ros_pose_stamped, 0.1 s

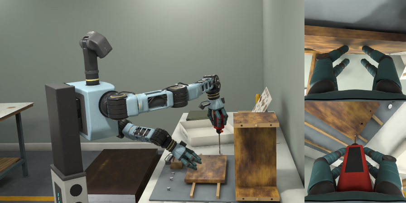R 659 -133 216, 17 -2 -99, 9 100 0, 35, tips 18 -27 129, 19 24 130, -19 25 130, -19 -25 130. L 462 -209 66, 66 -42 -62, 54 84 0, 30, tips 19 23 131, 19 -23 131, -19 -22 131, -19 22 131. Base. Camera -614 -1853 770, 45 87 -20, 88 -47 -6
right_pose: {position: {x: 0.6590, y: -0.1334, z: 0.2161}, orientation: {x: 0.045, y: 0.995, z: -0.006, w: 0.086}}
right_gripper: {position: 0.0348}
right_thumb: {thumb_x: 0.0177, thumb_y: -0.0267, thumb_z: 0.1292}
right_index: {index_x: 0.0186, index_y: 0.0243, index_z: 0.1295}
right_middle: {middle_x: -0.0186, middle_y: 0.0251, middle_z: 0.1301}
right_ring: {ring_x: -0.0186, ring_y: -0.0246, ring_z: 0.1296}
left_pose: {position: {x: 0.4617, y: -0.2093, z: 0.0662}, orientation: {x: 0.250, y: 0.865, z: -0.123, w: 0.418}}
left_gripper: {position: 0.0295}
left_thumb: {thumb_x: 0.0185, thumb_y: 0.0229, thumb_z: 0.1311}
left_index: {index_x: 0.0186, index_y: -0.0228, index_z: 0.1311}
left_middle: {middle_x: -0.0186, middle_y: -0.0224, middle_z: 0.1309}
left_ring: {ring_x: -0.0186, ring_y: 0.0225, ring_z: 0.1308}
base: {forward: 0.0000, left: 0.0000, turn_left: 0.000}

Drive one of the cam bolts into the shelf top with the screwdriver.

right_pose: {position: {x: 0.6603, y: -0.1346, z: 0.2123}, orientation: {x: 0.045, y: 0.995, z: -0.005, w: 0.085}}
right_gripper: {position: 0.0198}
right_thumb: {thumb_x: 0.0178, thumb_y: 0.0034, thumb_z: 0.1171}
right_index: {index_x: 0.0226, index_y: -0.0207, index_z: 0.0995}
right_middle: {middle_x: -0.0136, middle_y: -0.0189, middle_z: 0.1041}
right_ring: {ring_x: -0.0146, ring_y: 0.0204, ring_z: 0.0986}
left_pose: {position: {x: 0.4629, y: -0.2082, z: 0.0566}, orientation: {x: 0.252, y: 0.866, z: -0.121, w: 0.414}}
left_gripper: {position: 0.0413}
left_thumb: {thumb_x: 0.0195, thumb_y: 0.0279, thumb_z: 0.1314}
left_index: {index_x: 0.0186, index_y: -0.0290, index_z: 0.1329}
left_ring: {ring_x: -0.0186, ring_y: 0.0224, ring_z: 0.1308}
base: {forward: 0.0000, left: -0.0001, turn_left: 0.000}
